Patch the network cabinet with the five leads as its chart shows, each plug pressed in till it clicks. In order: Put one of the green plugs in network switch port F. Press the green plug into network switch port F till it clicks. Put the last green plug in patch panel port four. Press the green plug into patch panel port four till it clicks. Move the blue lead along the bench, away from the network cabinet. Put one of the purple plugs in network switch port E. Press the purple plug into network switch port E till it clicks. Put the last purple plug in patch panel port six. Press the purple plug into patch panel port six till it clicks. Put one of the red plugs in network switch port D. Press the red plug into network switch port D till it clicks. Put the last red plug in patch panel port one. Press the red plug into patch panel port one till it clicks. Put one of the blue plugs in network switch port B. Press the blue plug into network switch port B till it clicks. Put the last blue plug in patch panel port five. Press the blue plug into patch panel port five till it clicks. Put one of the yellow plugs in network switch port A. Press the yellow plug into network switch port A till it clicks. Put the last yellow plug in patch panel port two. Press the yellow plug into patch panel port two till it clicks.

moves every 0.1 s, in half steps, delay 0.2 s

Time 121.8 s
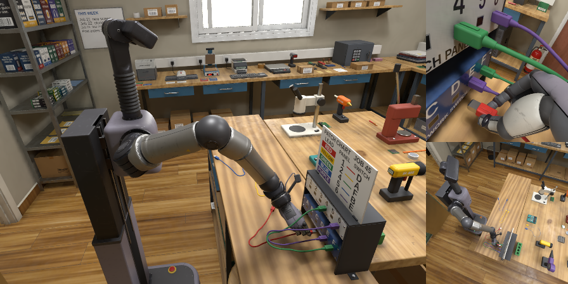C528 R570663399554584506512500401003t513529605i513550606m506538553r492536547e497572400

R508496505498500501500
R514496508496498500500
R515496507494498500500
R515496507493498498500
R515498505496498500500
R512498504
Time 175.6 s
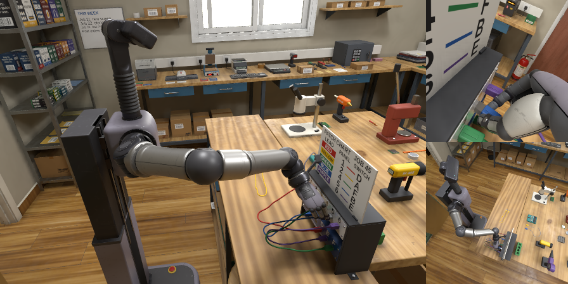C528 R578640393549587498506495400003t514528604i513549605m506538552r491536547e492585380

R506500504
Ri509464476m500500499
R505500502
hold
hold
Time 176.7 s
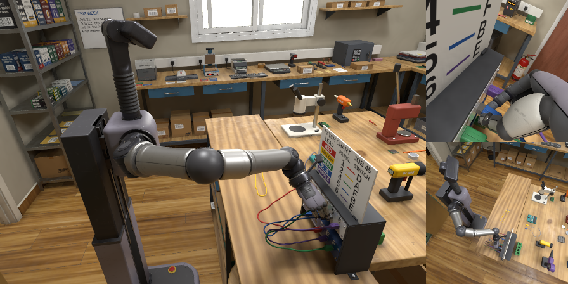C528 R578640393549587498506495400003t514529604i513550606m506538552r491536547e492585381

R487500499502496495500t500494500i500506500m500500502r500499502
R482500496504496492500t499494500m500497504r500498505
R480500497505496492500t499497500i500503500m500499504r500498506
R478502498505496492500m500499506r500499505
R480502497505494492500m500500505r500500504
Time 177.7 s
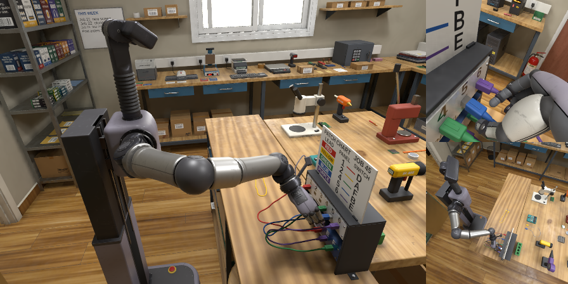C528 R573641391556582506511499401012t513522604i513557605m506536560r491534555e486585372

hold
hold
Rt499503500i499497500
Ri500496500
Rt499503500i500496500
Rt500503500i501495500
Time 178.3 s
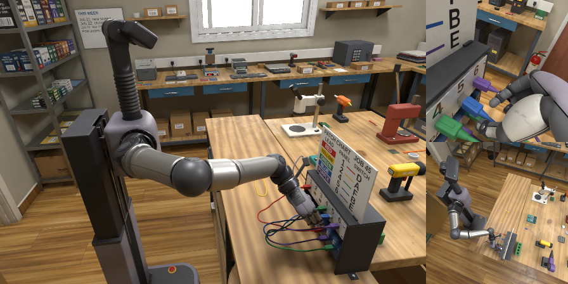C528 R572641391557582507512500401010t513523604i513555605m506536562r491534555e485586371

Ri500495500
Rt500503500i500495500
Rt500503500i500495500
Rt500503500i501495500
Rt500498501i501495500
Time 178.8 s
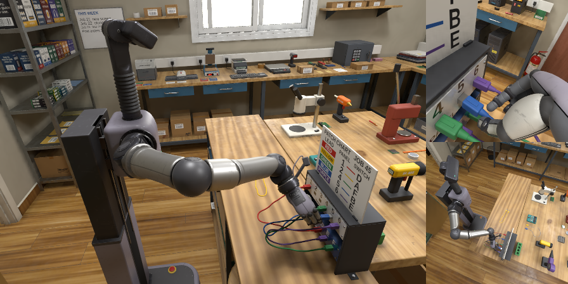C528 R572641391557582507512500401004t513526604i513548605m506536562r491534555e485586371

Rt500501500i500498499
Rt501507498i501494497m500500499r500500499
Rt502517495i503485494m500500498r500500498
Rt502520493i503483492m500500497
R503498503499500498500t502521493i503483492r500500498
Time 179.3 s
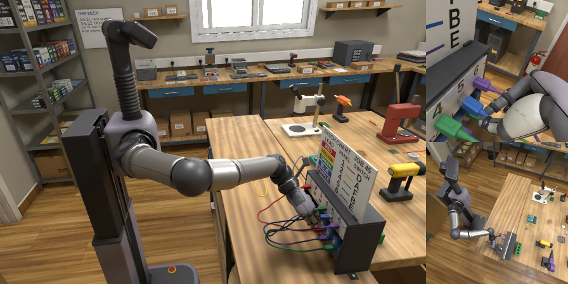C528 R572641391557582507512500401000t513527604i514542605m506536561r491534555e485586371

R508496504t502521493m500500497r500500498
R512496504r500500498
R515496505i503481491m500500497r500500498
R516498509
R519500510m500500497r500501498
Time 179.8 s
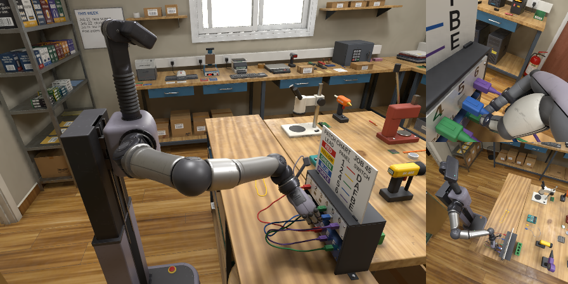C528 R573641391557582506511500401000t512530604i514543606m506536557r491534551e485586372

R519500510
R521500511
R524500513m500501499r500501498
R526502514
R525502514
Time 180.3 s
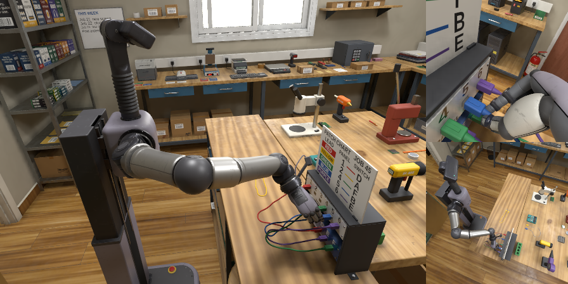C528 R574641392557582506511500401000t510530604i514544606m506536554r491535549e487585373

R525500514
R525500516
hold
hold
hold
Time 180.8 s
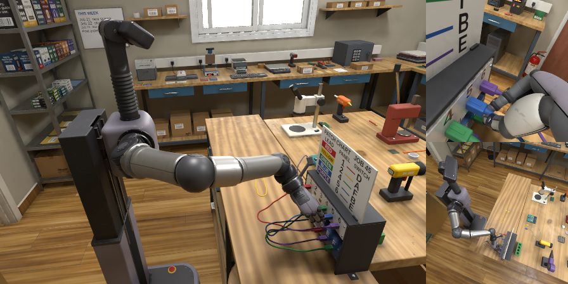C528 R575641392557582505510500401000t509533604i514545606m506537553r491536548e488586375

R509500507t505513495i504482492
R498500501t504504498i501493497m500500503r500499503
R497500499t503493500i499507499m500500505r500499504
R497500499t503489501i499511499m500500505r501497506
R496498501t502489501i499513499m499501504r500499506
R494492500t501493501i499511500m499501503
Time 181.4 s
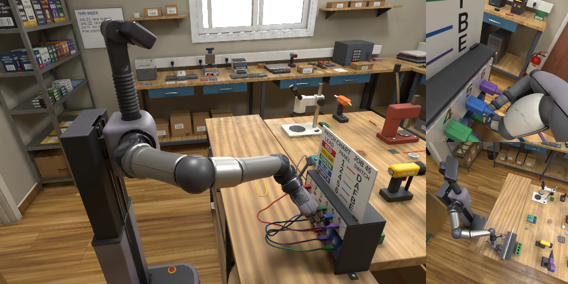C528 R575641392557582506511500401000t511531603i514546606m506537556r491535550e487585374

R487478505500498500500t500498500i500504500m500500502
R483462517500494500500i500500501
R477454542500486500500i500498500m500499501
R474454567500478500500i500498500
R471464596500468500500m500500501e496488501
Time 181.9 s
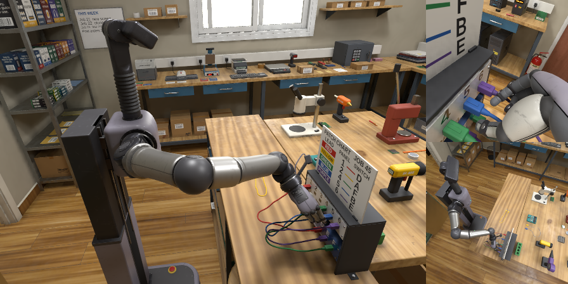C528 R574639392557582507513500401014t513522604i513559605m505537561r491534556e485584372

R473476617500460500500m500500501e506490511
R474490631500454500500e513492517
R476502637500450500500e520492525
R477514639500450500500e524494530
R479522638500448500500e528498535
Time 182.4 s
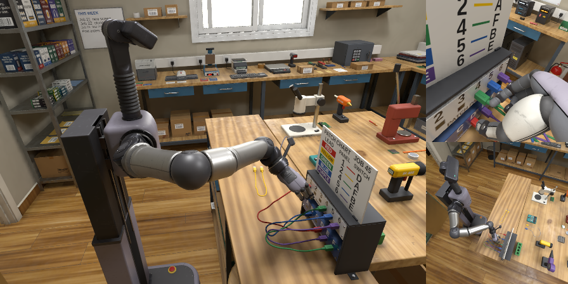C528 R568632412554582520535500406012t513522604i513557605m505537562r491534556e485581373

R478530636500448500500e531504538
R479536634500446500500
R478544632500446500500
R480548631500448500500
R479554629500450500500
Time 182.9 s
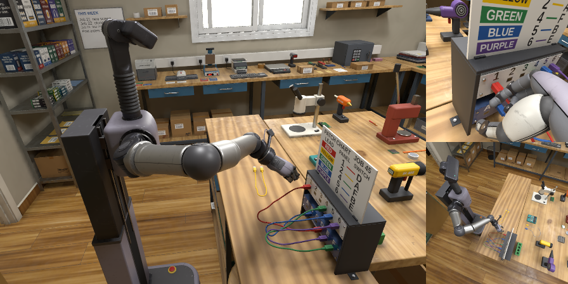C528 R564637441543582538567499426012t513522604i513557605m505537562r491534556e491581381

R478558630500452500500
R477560628502454499500e536536563
R476562626502456499500e535538570
R476562624502458499500e531542574
R475564622500460500500e528546577
